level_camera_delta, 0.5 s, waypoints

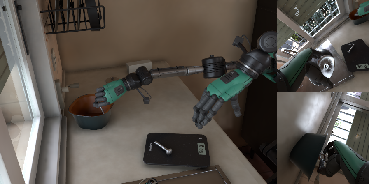R -200 562 996, -85 38 36, -39 1 -92, 14, tips 17 26 107, 18 66 108, 6 45 62, -10 43 56, -22 42 51. L 190 415 625, 0 100 0, 98 0 21, 96, tips 15 12 123, 21 -106 124, 4 -106 125, -13 -107 122, -28 -104 102. Camera 1557, -2 47 88, 100 5 0

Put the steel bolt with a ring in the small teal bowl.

R500513500500500499486t500505498i501492497m500500500r500500501l501500500 L500500500
